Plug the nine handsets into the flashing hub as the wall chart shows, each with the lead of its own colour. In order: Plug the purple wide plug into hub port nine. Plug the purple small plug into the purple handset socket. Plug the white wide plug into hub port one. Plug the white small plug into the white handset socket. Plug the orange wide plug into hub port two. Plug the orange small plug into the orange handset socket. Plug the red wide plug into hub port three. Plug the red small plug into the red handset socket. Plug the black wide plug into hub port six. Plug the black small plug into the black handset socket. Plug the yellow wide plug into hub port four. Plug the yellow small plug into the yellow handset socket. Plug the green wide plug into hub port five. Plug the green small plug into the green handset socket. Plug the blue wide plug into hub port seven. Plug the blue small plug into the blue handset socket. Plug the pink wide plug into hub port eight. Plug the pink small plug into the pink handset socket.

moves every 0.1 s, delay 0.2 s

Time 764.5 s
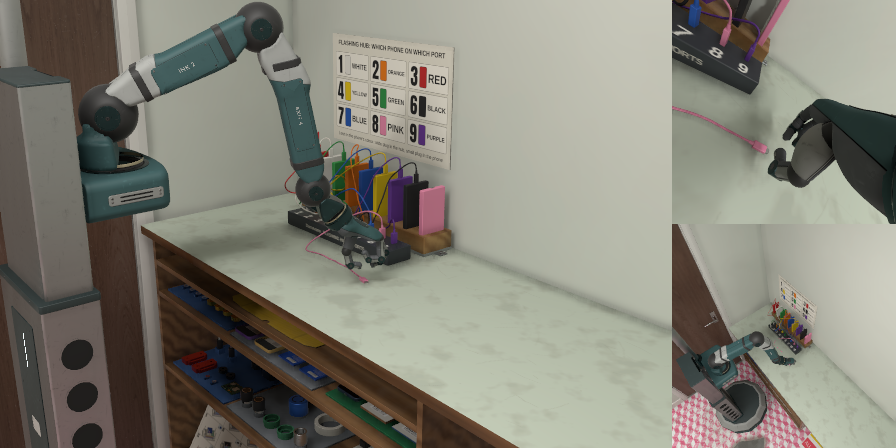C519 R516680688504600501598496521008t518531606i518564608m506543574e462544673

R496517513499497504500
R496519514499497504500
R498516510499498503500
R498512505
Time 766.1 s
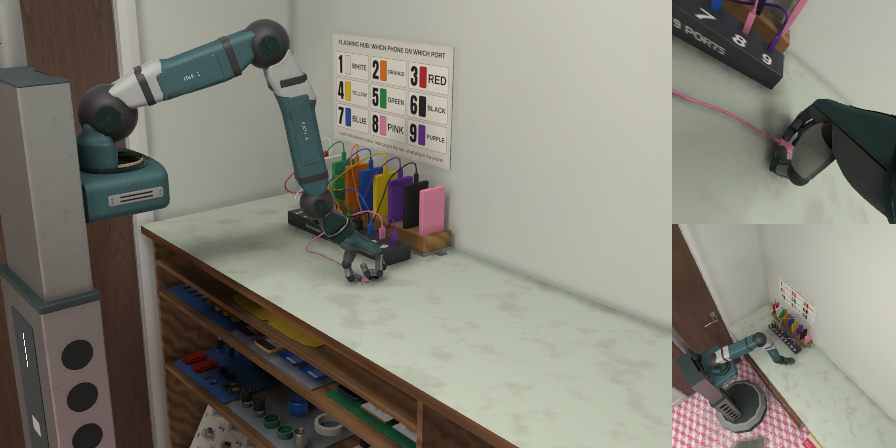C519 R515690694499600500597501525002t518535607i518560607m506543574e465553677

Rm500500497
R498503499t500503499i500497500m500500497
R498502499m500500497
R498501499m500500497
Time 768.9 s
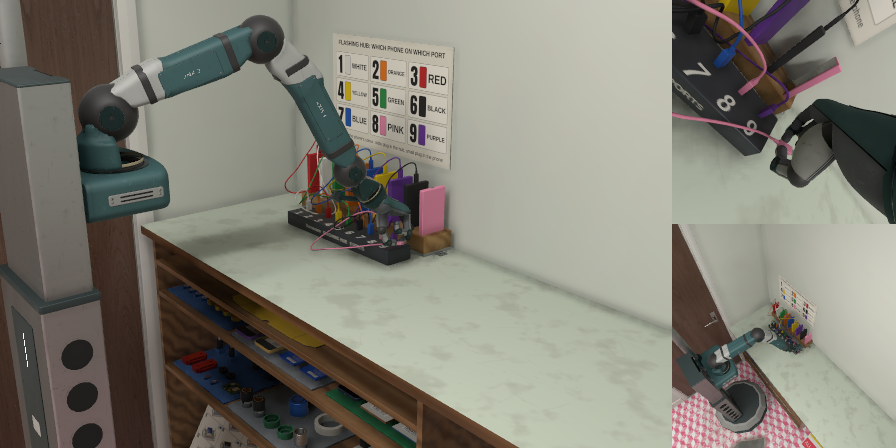C519 R537676715518597484579495561002t518535606i518558608m506545563e461551685

hold
hold
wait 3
R500506500
R500512500
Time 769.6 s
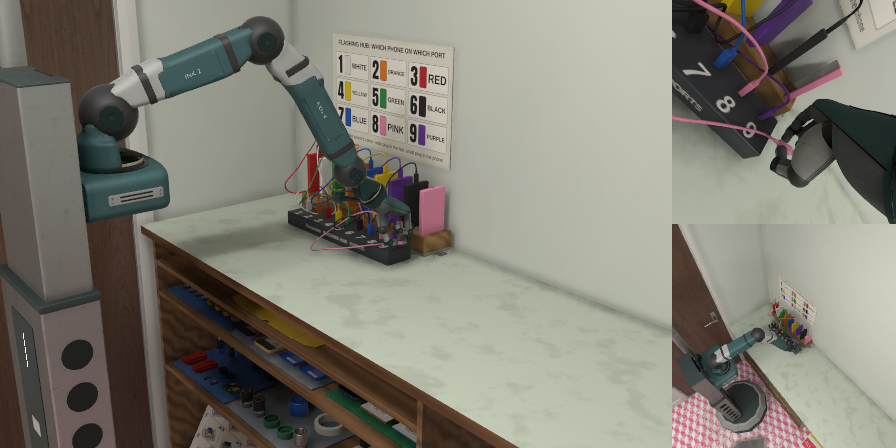C519 R537676716519597484578495562002t518535606i518558608m506545563e461552686

R500513500
R500511500500500500500
R500511499
R500511500
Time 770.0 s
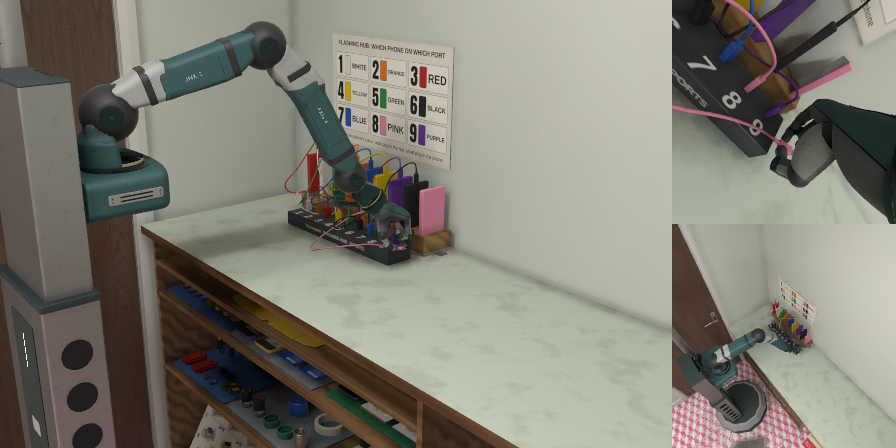C519 R537680716519597484579495562002t518535606i518558608m506545563e462555686

R500510500
R500508500
R500505499
hold
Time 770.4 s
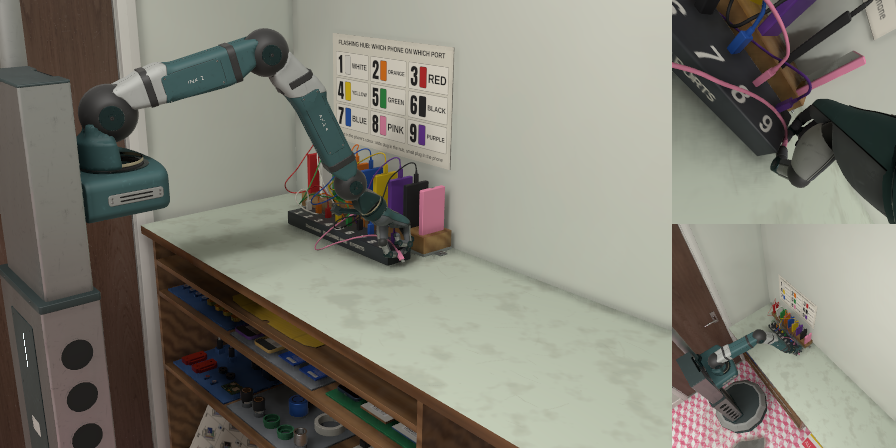C519 R537684716519597484579495562002t517535606i518558608m506545563e464559687

hold
hold
hold
Rt501506498
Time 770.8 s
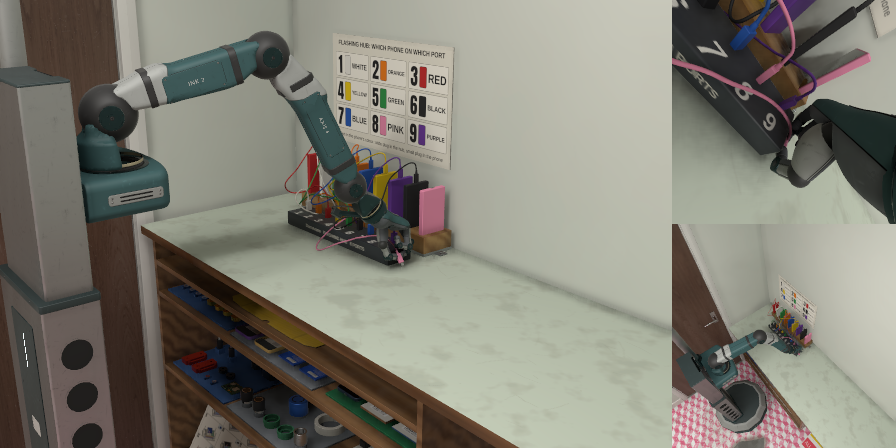C519 R537685716519597484579495562002t517535606i518558608m506545563e464559687

hold
hold
hold
hold
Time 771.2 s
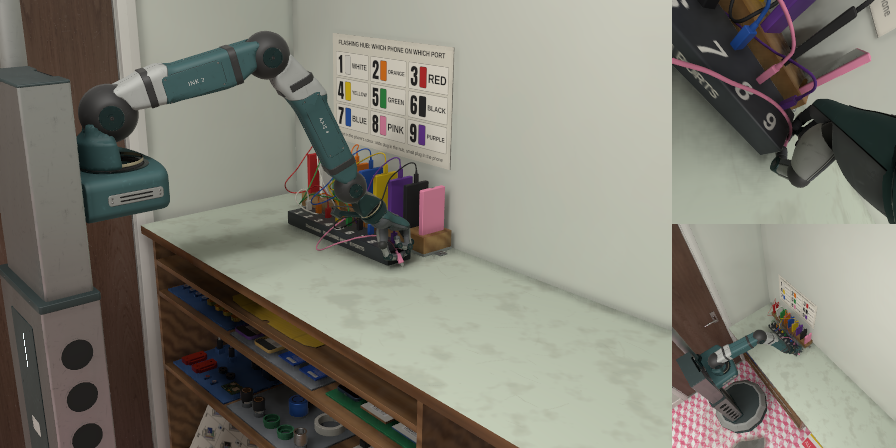C519 R537685716519597484579495562002t517535606i518558608m506545563e464559687

hold
hold
hold
hold
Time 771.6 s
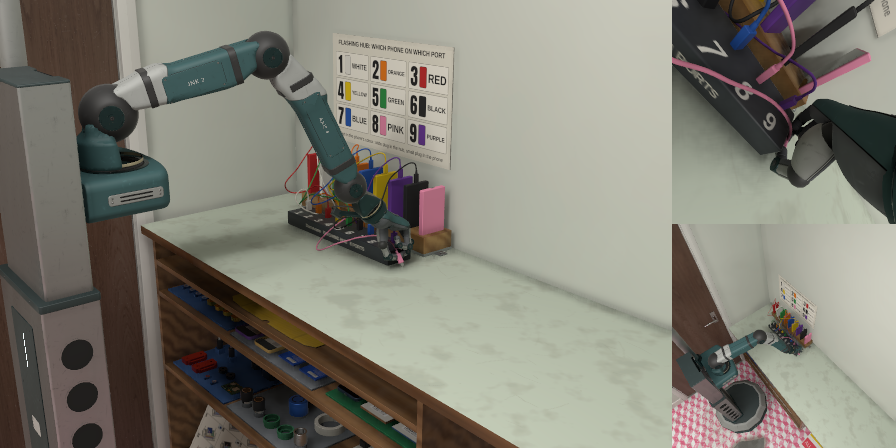C519 R537685716519597484579495562002t518535606i518558608m506545563e464559687

hold
hold
hold
hold
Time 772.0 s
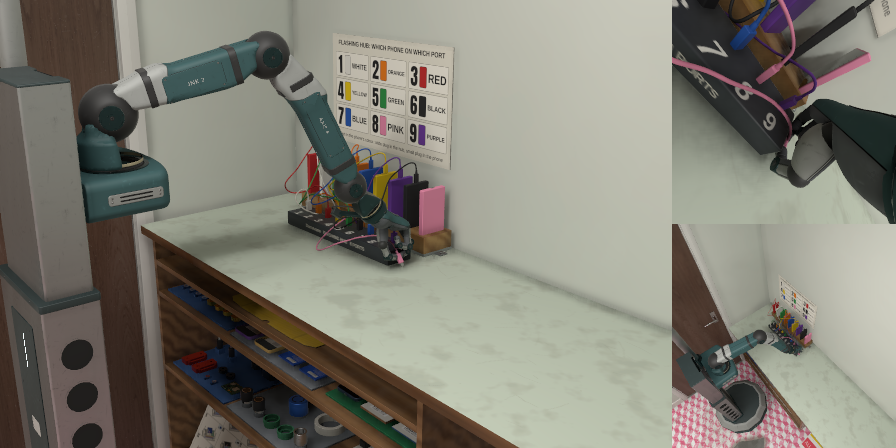C519 R537685716519597484579495562002t518535606i518558608m506545563e464559687

hold
hold
hold
hold
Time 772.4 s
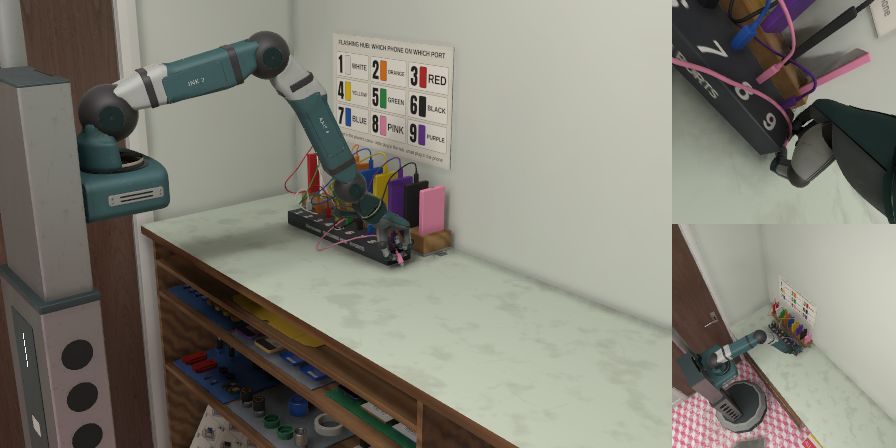C519 R537685716519597484579495562002t518535606i518558608m506545563e464559687

hold
hold
hold
hold
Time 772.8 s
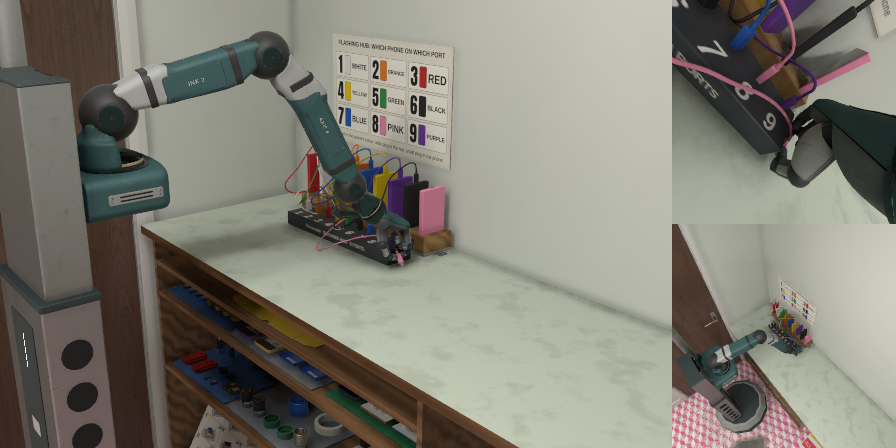C519 R537685716519597484579495562002t518535606i518558608m506545563e464559687

hold
hold
hold
hold
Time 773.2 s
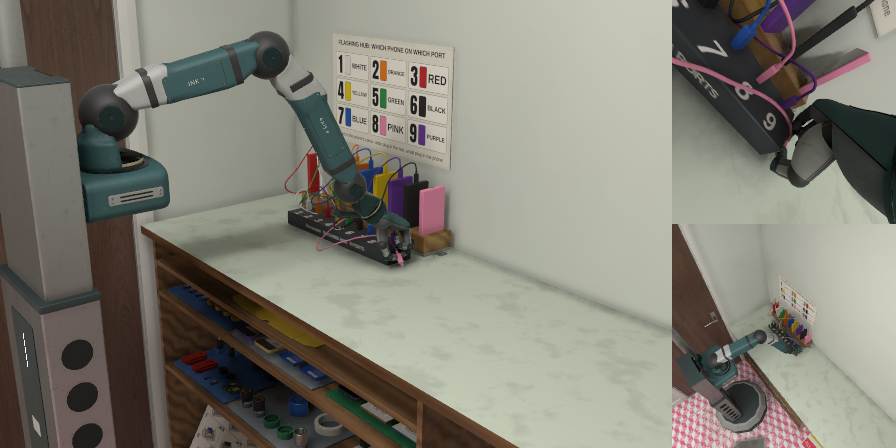C519 R537685716519597484579495562002t518535607i518558608m506545563e464559687

hold
hold
hold
hold
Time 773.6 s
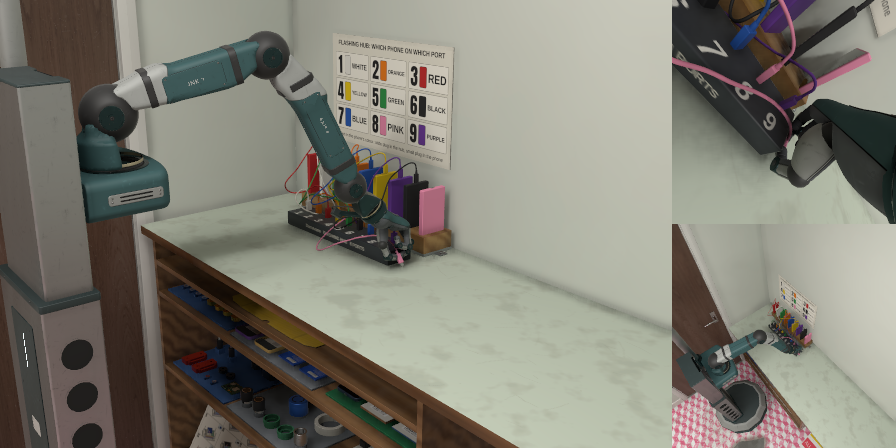C519 R537685716519597484579495562002t518535607i518558608m506545563e464559687

hold
hold
hold
hold
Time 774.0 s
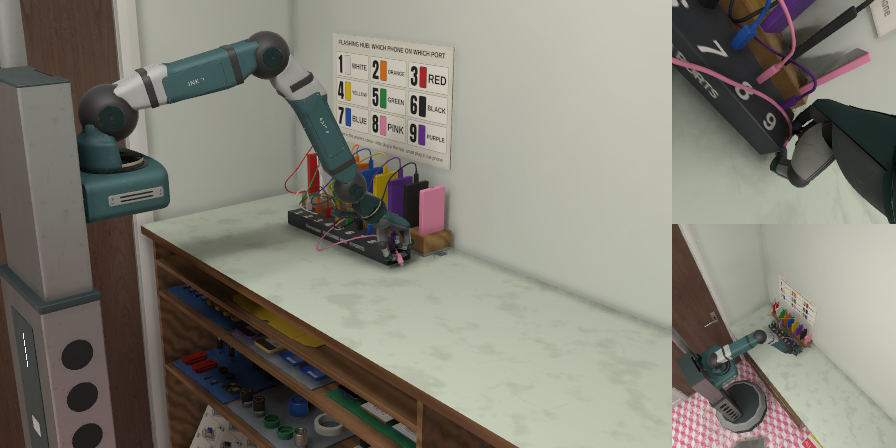C519 R537685716519597484579495562002t518535607i518558608m506545563e464559687

hold
hold
hold
hold
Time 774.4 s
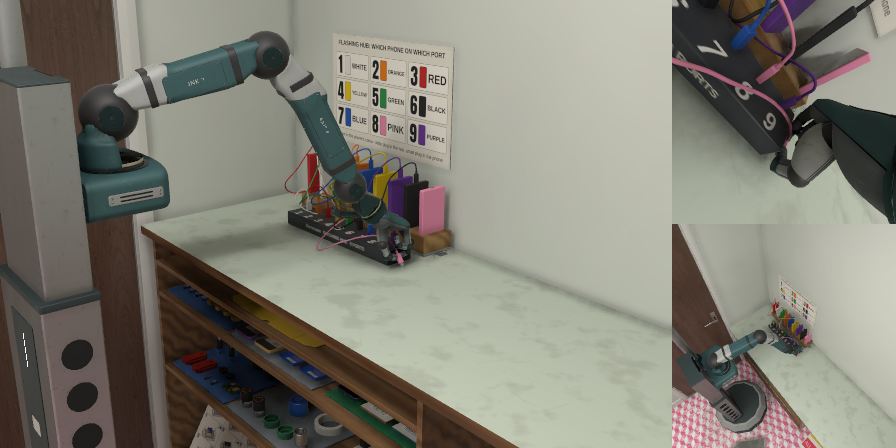C519 R537685716519597484579495562002t518535607i518558608m506545563e464559687

hold
hold
hold
hold
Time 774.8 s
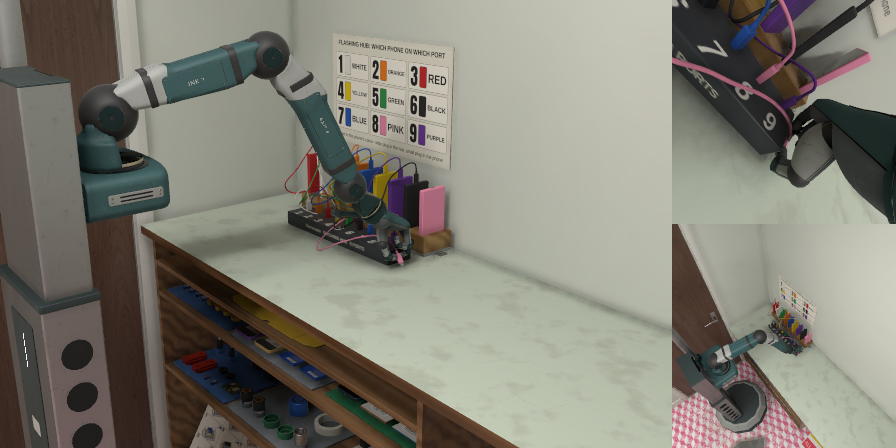C519 R537685716519597484579495562002t518535607i518558608m506545563e464559687

hold
hold
hold
hold
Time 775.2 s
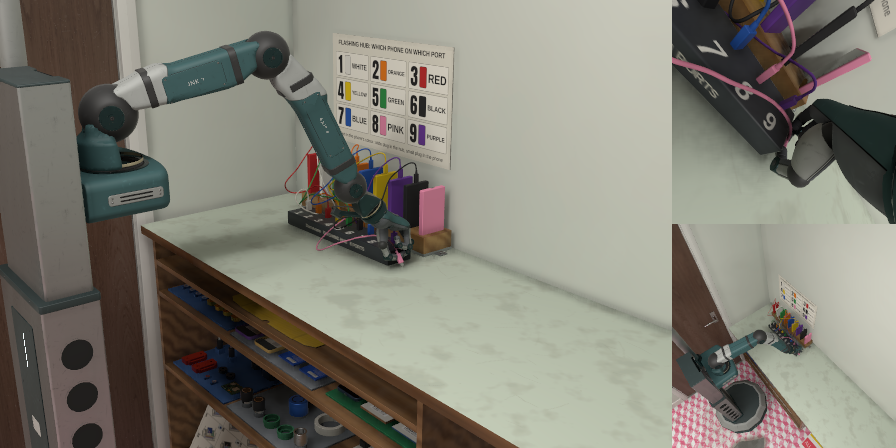C519 R537685716519597484579495562002t518535607i518558608m506545563e464559687

hold
hold
hold
hold
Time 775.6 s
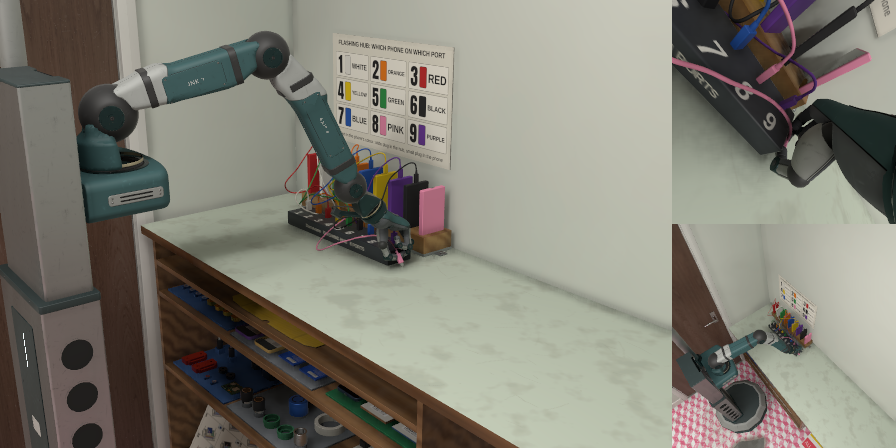C519 R537685716519597484579495562002t518535607i518558608m506545563e464559687

hold
hold
hold
hold
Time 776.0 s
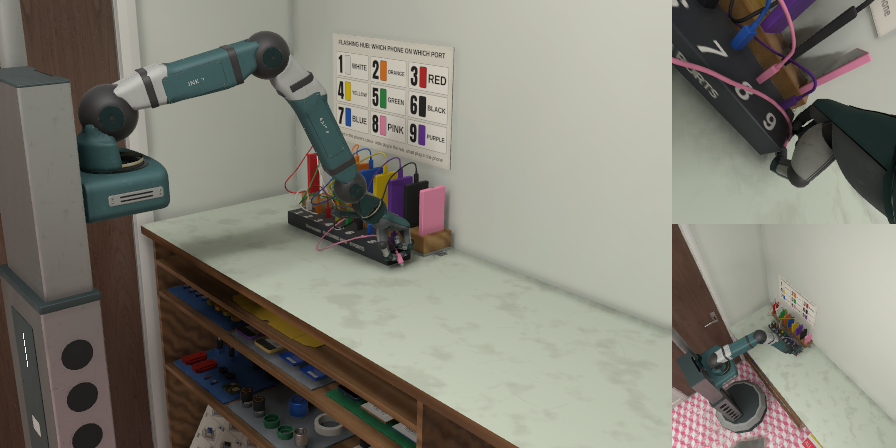C519 R537685716519597484579495562002t518535607i518558608m506545563e464559687

hold
hold
hold
hold
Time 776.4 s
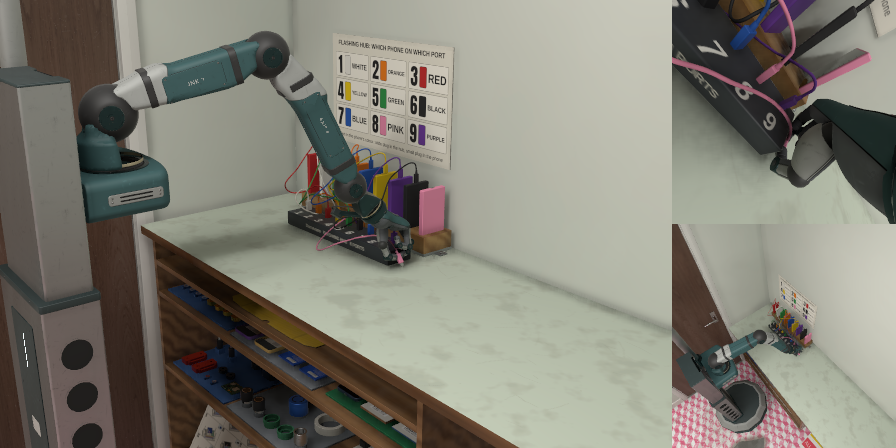C519 R537685716519597484579495562002t518535607i518558608m506545563e464559687

hold
hold
Rt502506498i502493495
hold
R501498500t502507497i502492494
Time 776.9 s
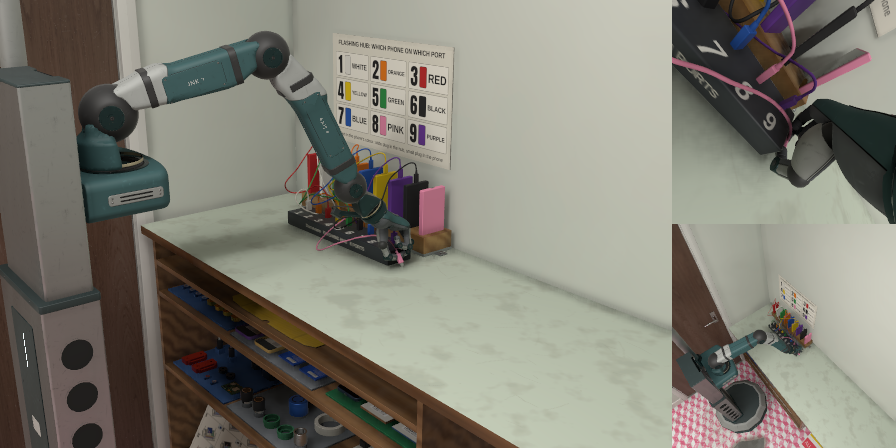C519 R537685716519597484579495562002t518535607i518558608m506545563e464559687

R501493498t501508497
R502486497i501492495
R502478498
R502469499500500500500
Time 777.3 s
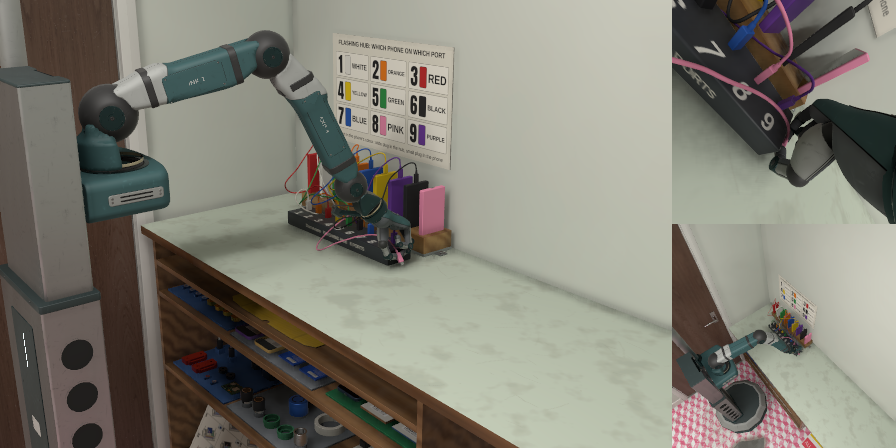C519 R537684715519597484579495562002t519534607i519558607m506545563e464558686

R501461501
R501455502501501501500
R501452503
R503452506501501501500
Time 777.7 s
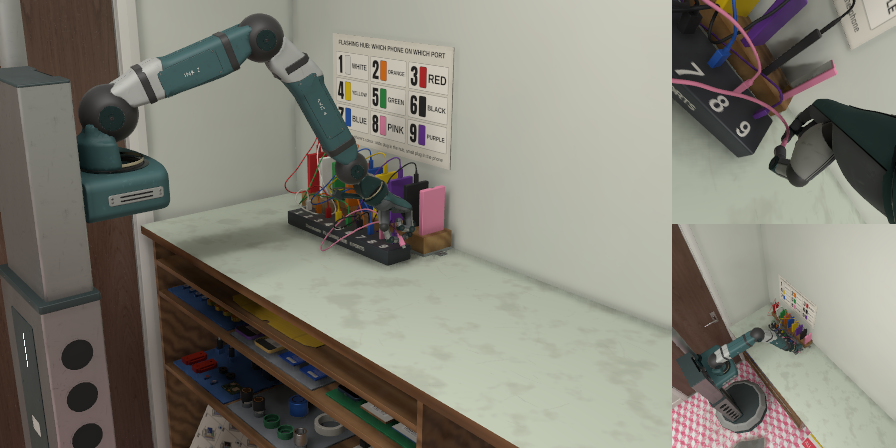C519 R538671715519597484579495562002t519534607i519558607m506545563e460549685

R506453512502501502500
R510457518502501502500
R514461524502501502500
R518467530503500502500
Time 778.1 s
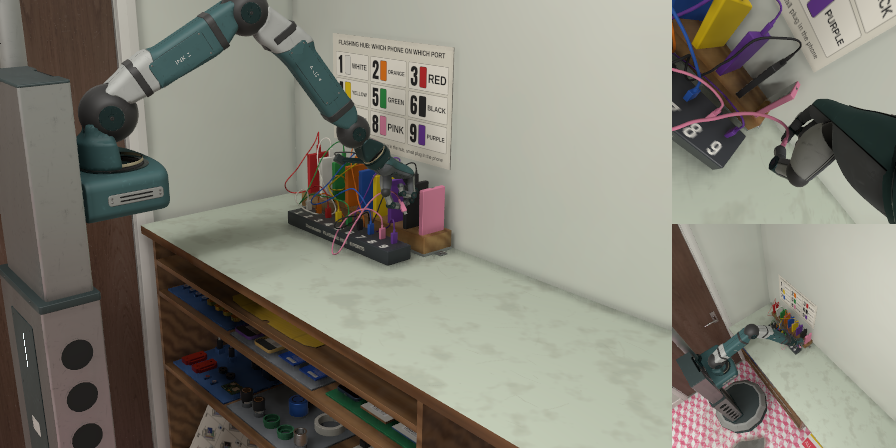C519 R539649719517598486580495560002t519534607i519558607m506545563e452534683

R524476535503500502500
R527487536
R527497535502499501500
R523504530
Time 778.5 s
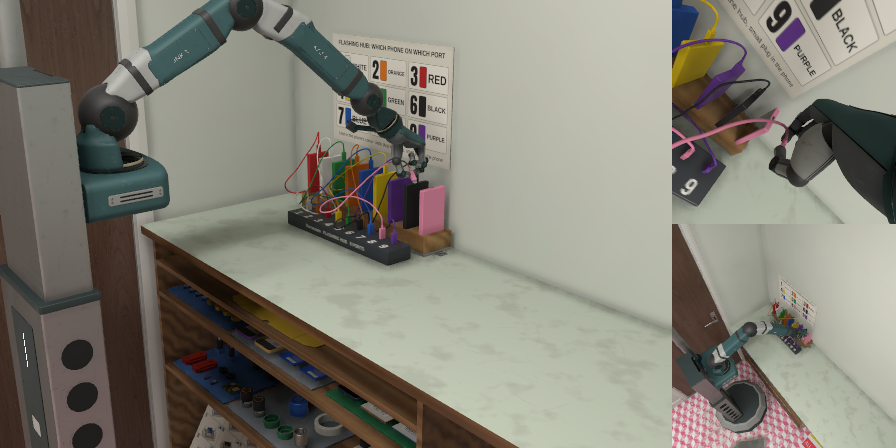C519 R547637730514598489580495559002t519534607i519558607m506545563e452536686

R517511523501499500500
R511513514
R505509506
R501502502
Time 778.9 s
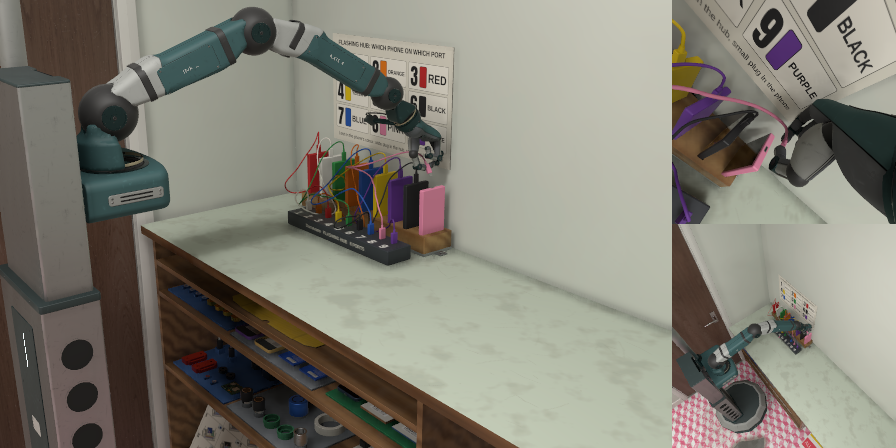C519 R557639744512599491580496560002t519534607i519558607m506545563e458551692

hold
hold
hold
hold
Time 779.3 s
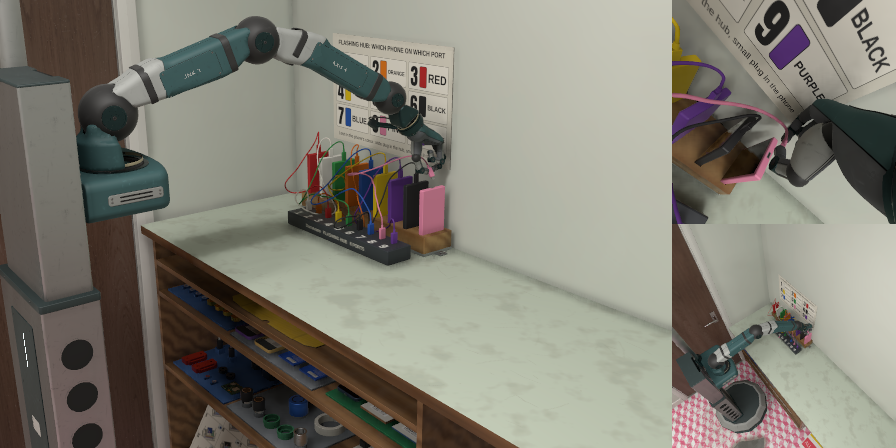C519 R558640745513599491579495560002t519534607i519558607m506545563e458552693

R496507505501500501500
R492513510t499509496
R493516509501500501500
R496515505
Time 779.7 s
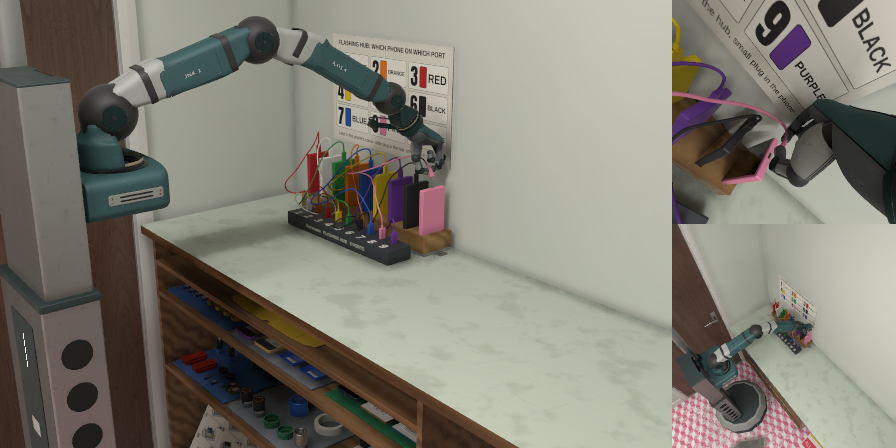C519 R557641745512599492580495560002t519534607i519558607m506545563e458553693

R499511500
R502507497
R504503494
R505501493499500499500
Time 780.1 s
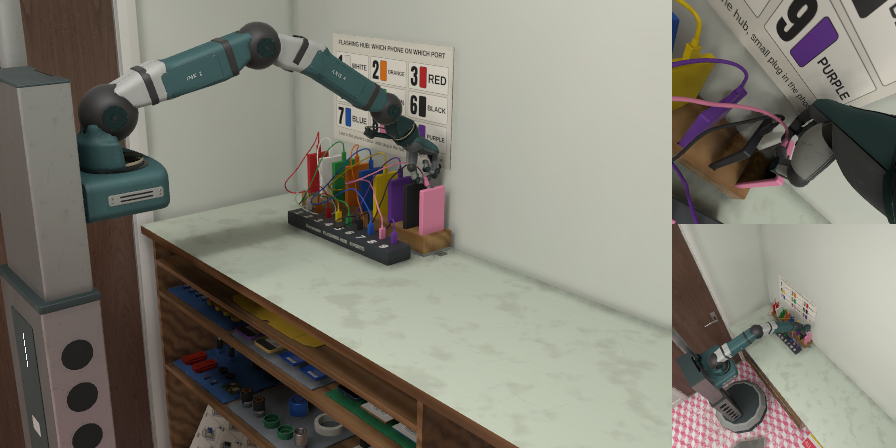C519 R555647748512599493580495560002t518534607i518558607m506545563e459555694

R505498493
R504495494
R503493496
R502491497
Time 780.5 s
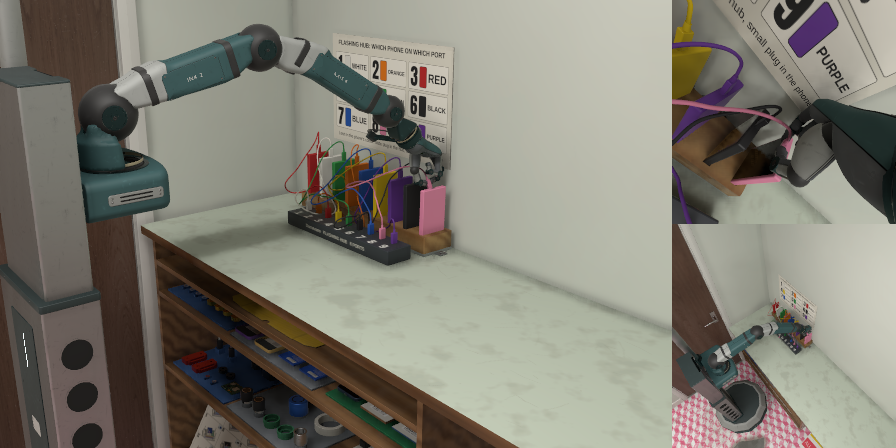C519 R557648745512599492580495560002t518534607i519558607m506545563e460556694

R501490499
R500490500
R500494500
hold
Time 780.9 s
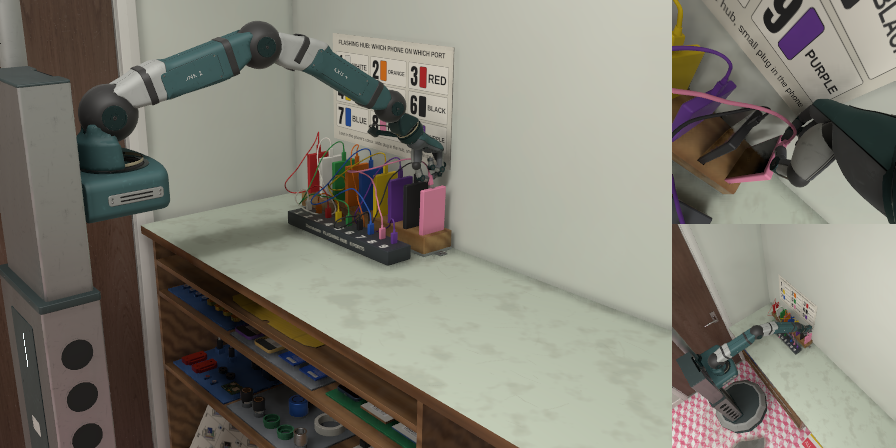C519 R558644744513599491580495560002t518534607i519558607m506545563e459554693

hold
hold
R500503501t501511494i502490494
R500506501
R500507500t501512494
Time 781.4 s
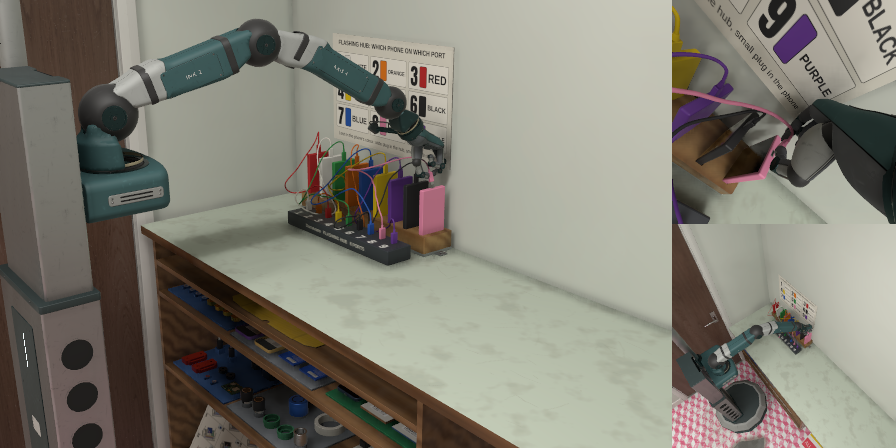C519 R558643744513599491580495560002t518534607i519558607m506545563e459554693

R501505499
R502503498
R503502497499500500500
R503503497
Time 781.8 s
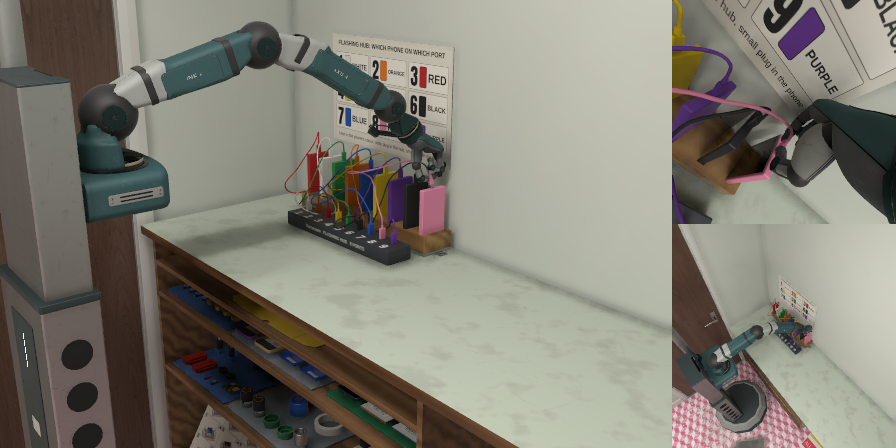C519 R558645745513599491580495560002t518534607i518558607m506545563e459555693

R503503497
R504503496
R504503496
R503503497500500500500
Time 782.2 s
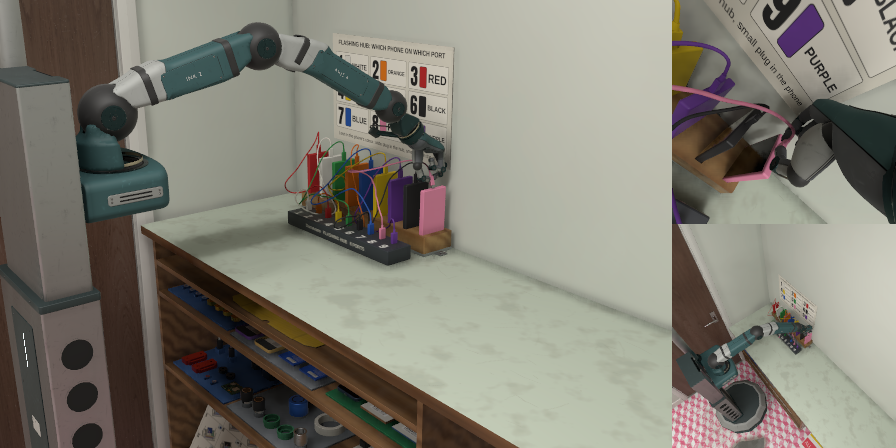C519 R558645744513599491580495560002t518534607i518558607m506545563e460556693

R502502498
hold
hold
hold
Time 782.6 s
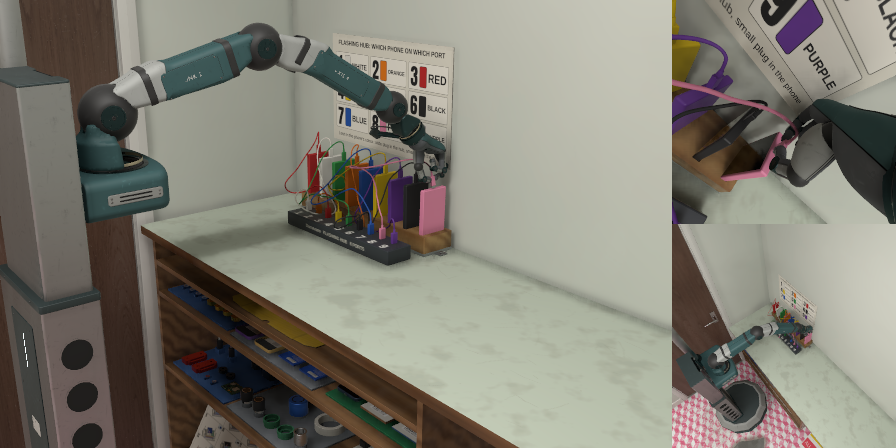C519 R559645743514599491580495560002t519534607i519558607m506545563e460556692

R502503498t501516491i503487492
R503504497i503486492
R503504497t501517491
R502504497500500500500
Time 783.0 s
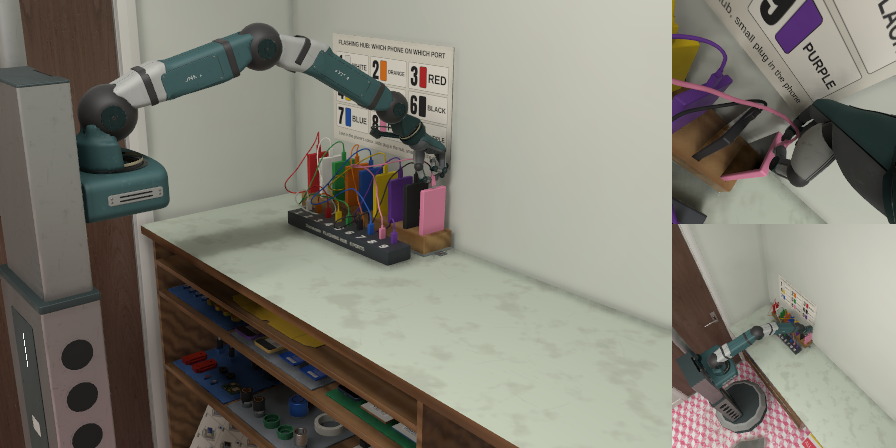C519 R559645743514599491580495560002t519534607i518558607m506545563e460556692

R502505498
R502506498
hold
R501507499
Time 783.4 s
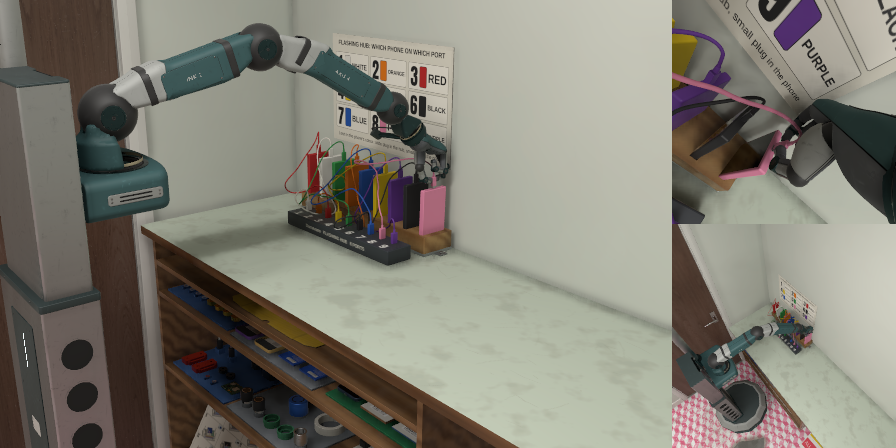C519 R560645742514599491580494560002t519534607i518558607m506545563e460556692

R501508500
hold
hold
R501509499
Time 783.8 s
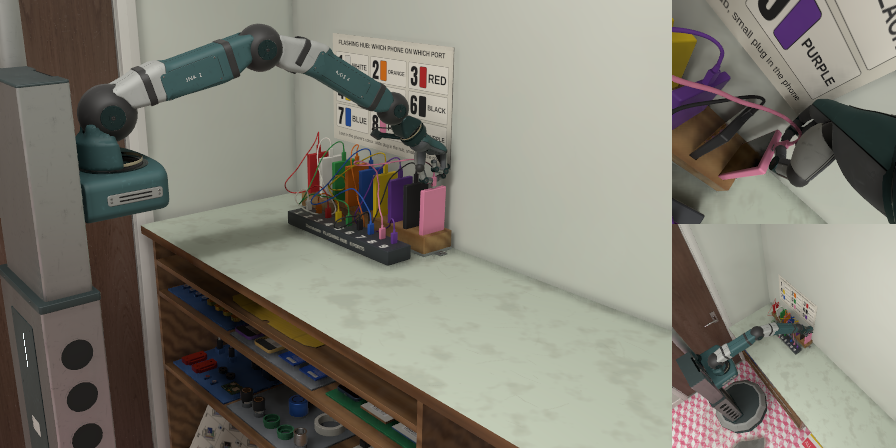C519 R560645742514599491580494560002t519534607i519558607m506545563e460556692

hold
R501510499
R501509500
R501510500
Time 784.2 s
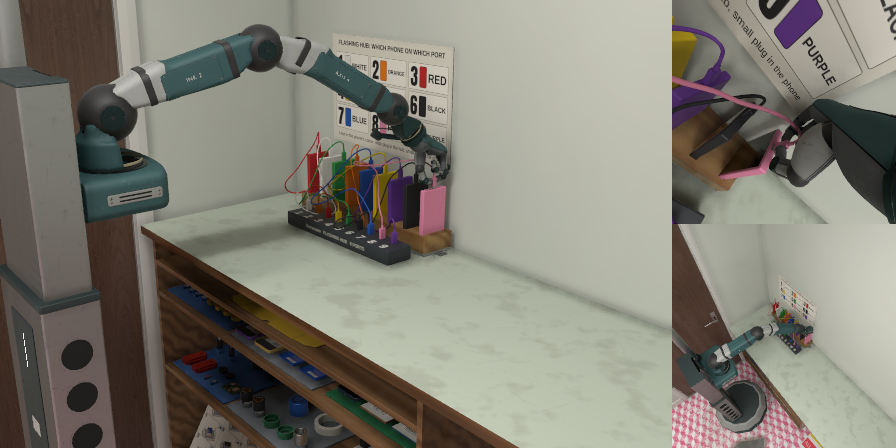C519 R560646742514599491580494560002t519534607i519558607m506545563e460556692

hold
R501511500
hold
R501511499
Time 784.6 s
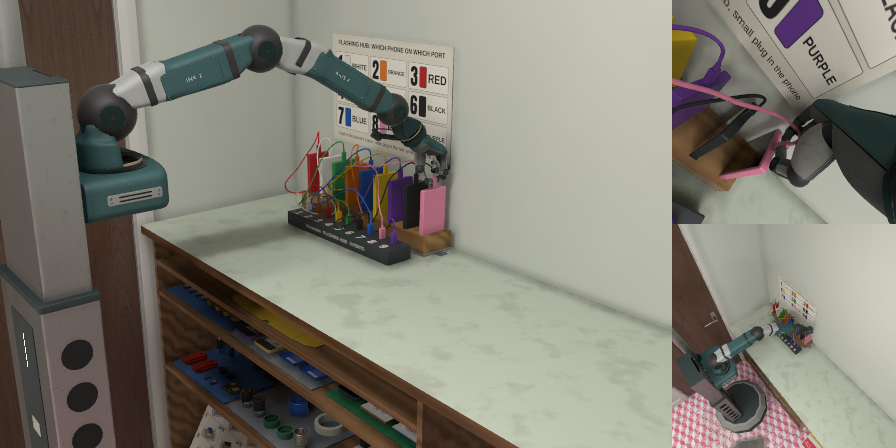C519 R560646742514599491580494560002t518534607i519558607m506545563e460557692

hold
hold
R501510500
R500510500500501502500
R500510501
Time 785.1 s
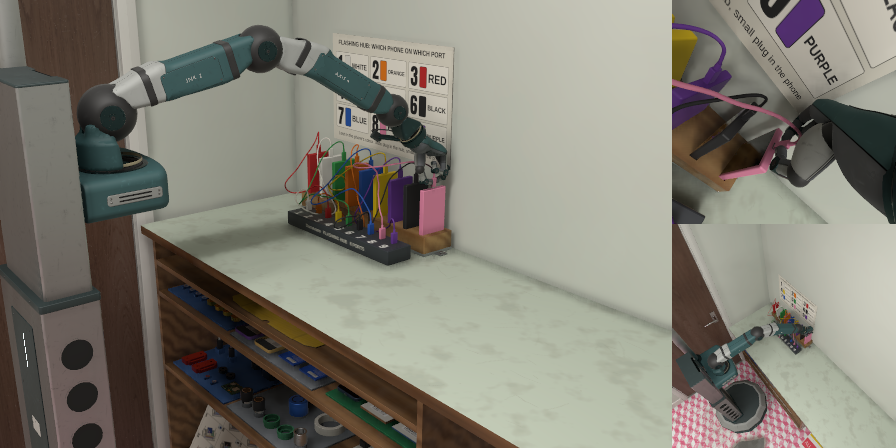C519 R560646742514599491580494560002t518535606i519558607m506545562e461557692

R500509501
R499509501
R499510501
R499510501
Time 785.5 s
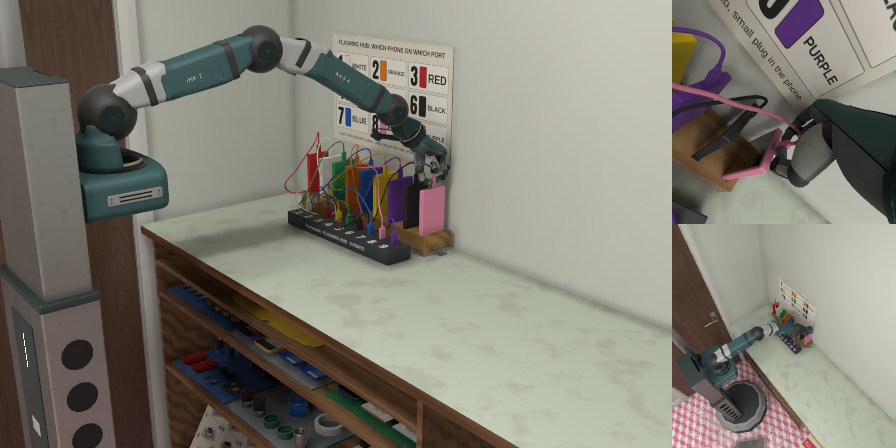C519 R559646742513599492580494559002t518535606i519558607m506545562e460557692

R500510501
R499509501
R499509501
R500509501
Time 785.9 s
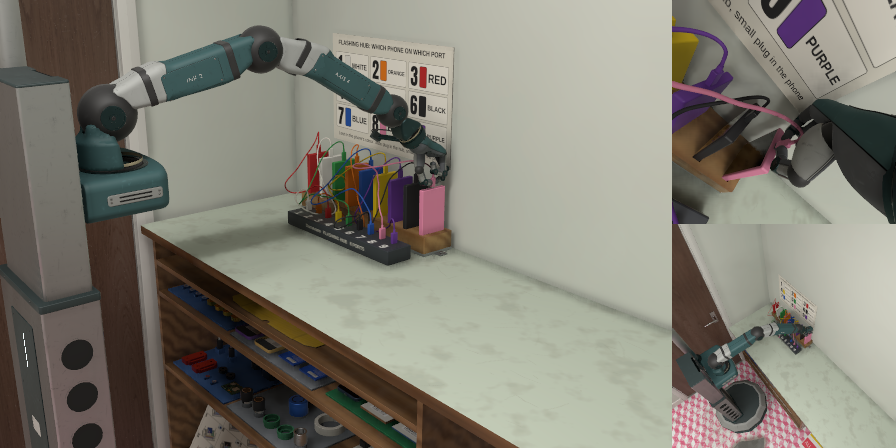C519 R559647743513599492580494559001t517535606i518558607m506545562e460557692

hold
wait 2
R500503500
R501501500499499500500t502516491
R501500500t502512494i502489494m500500503
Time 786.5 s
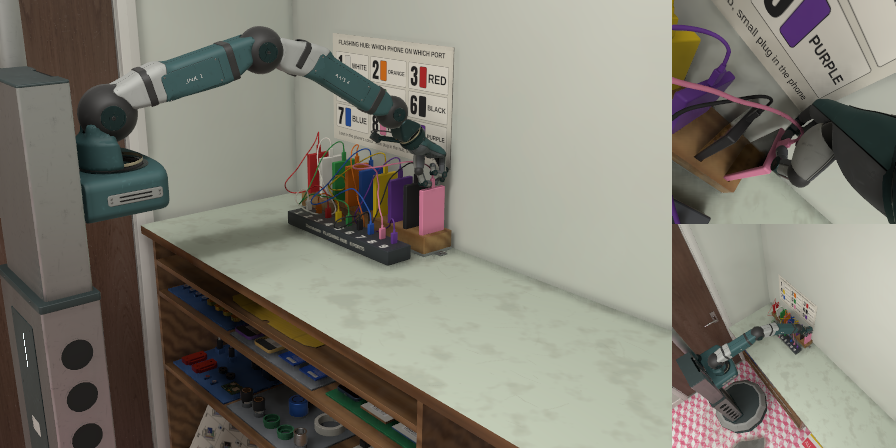C519 R559648743513599492580494559001t517535606i518558607m506545563e460557692

Rt501503498i501497498m500499506
Rt501497500i500503500m500497509
Rt500496501i499504500m500499508
Rt500496501i499505500m500501506
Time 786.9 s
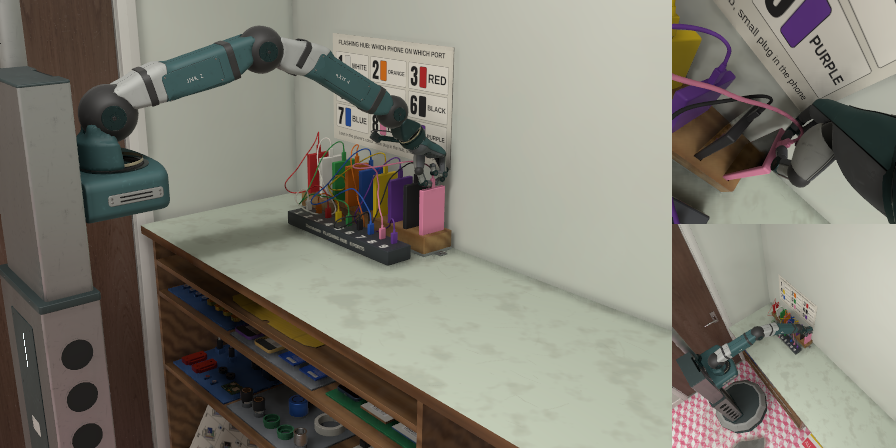C519 R559647743513599491580495560001t517535606i518558608m506544566e460557692

R501499500m500502506
R503493497499500500500t500500499i499505501
R505484495t500501500i499505501
R503474492499500499500m500500499
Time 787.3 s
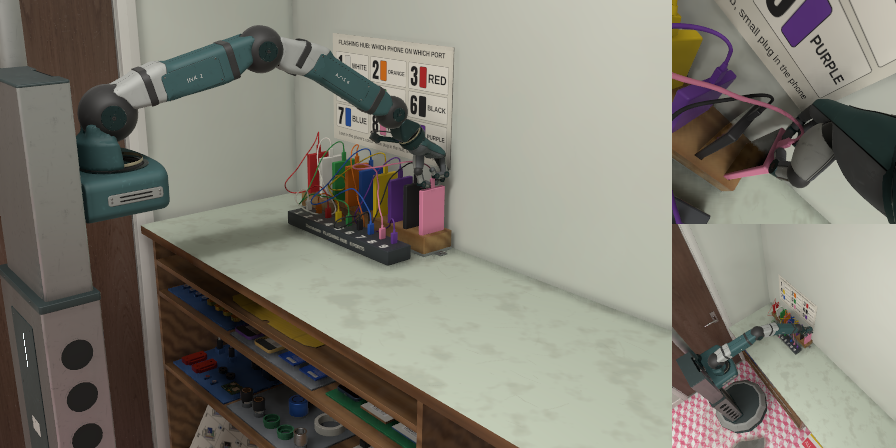C519 R559648742513599491580495560006t518531607i518560607m506544574e460557692

R500466491
R493464487499501500500
R485466481500502501500i500498500
R476472475501504501500
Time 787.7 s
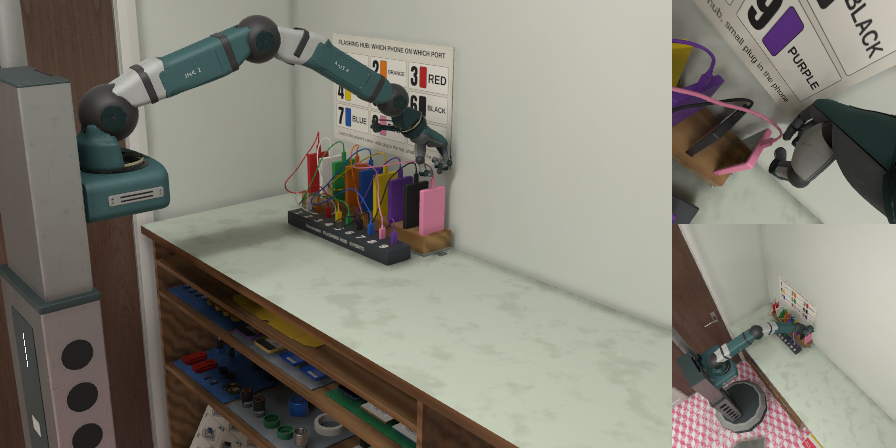C519 R559636739515598490580494560007t518532607i517565608m506544575e457546689

R470479472501505502500
R466483472501505502500
R464485474502505502500t499493500i499506500
R462486475502505502500t499490500i499510499
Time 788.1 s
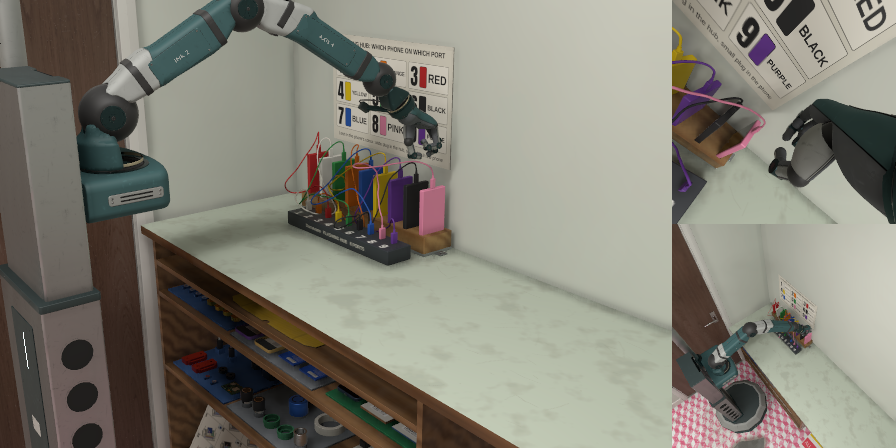C519 R548625728513599491583494556006t518532607i518563608m507544575e448529683

R460487477502505503500t499490501
R459487479502505503500t500494500
R459487480502504503500
R459487481502504503500t500499499
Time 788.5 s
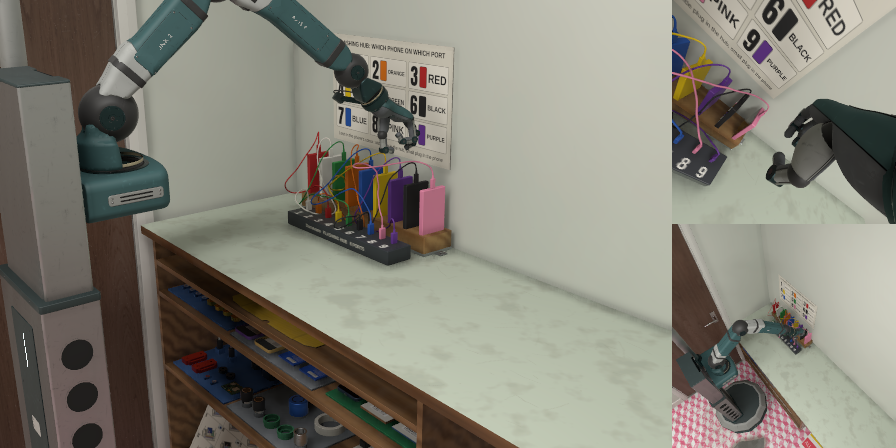C519 R532619718510599494587494549020t517523607i517572607m506544575e435515676

R459487481503505503500
R459488481503505503500
R459488481502504502500
R461488482502504502500
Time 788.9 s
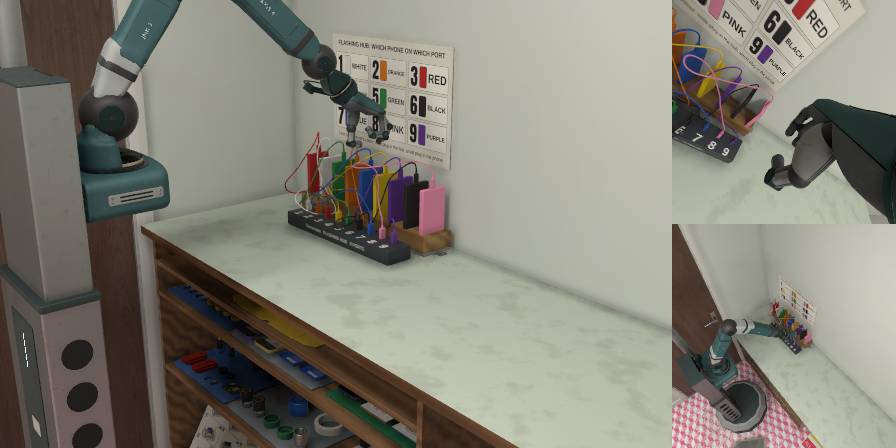C519 R514613710507600497590495543022t517521606i517573607m506544575e421505670

R465489483502504503500
R471491486502504503500
R478493489501503502500
R488496494
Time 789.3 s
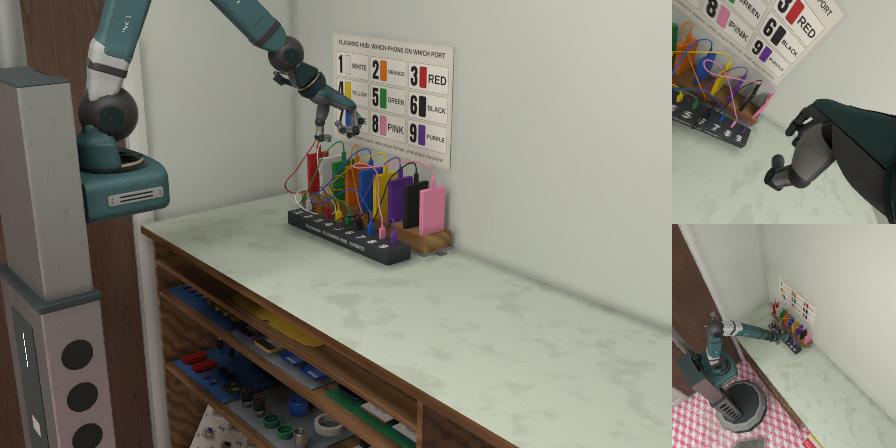C519 R500609704505600500592495538022t517521606i517573607m506544575e409501665

R496499498
hold
hold
hold
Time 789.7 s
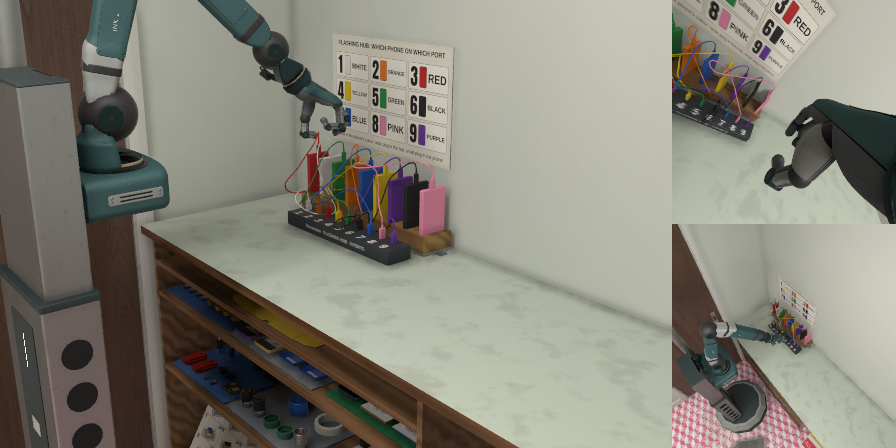C519 R493607701504600501593496536022t517521606i517573607m506544575e402499662

hold
hold
hold
hold
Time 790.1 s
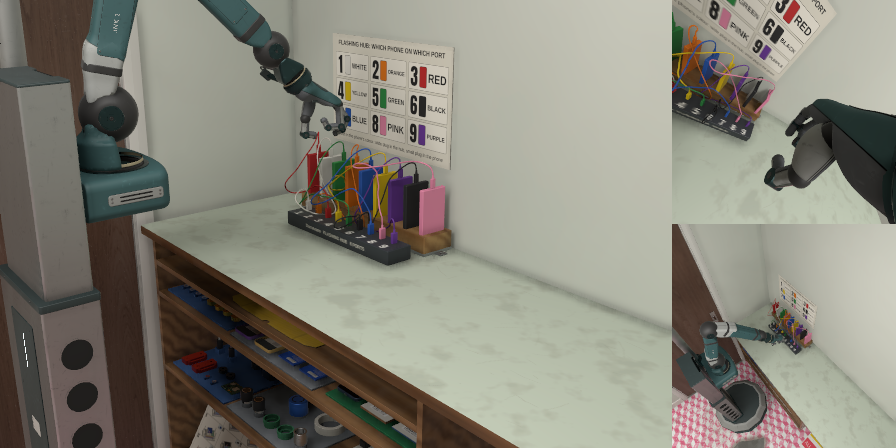C519 R493607701503600501593497536022t517521606i517573607m506544575e403499662

hold
hold
hold
hold
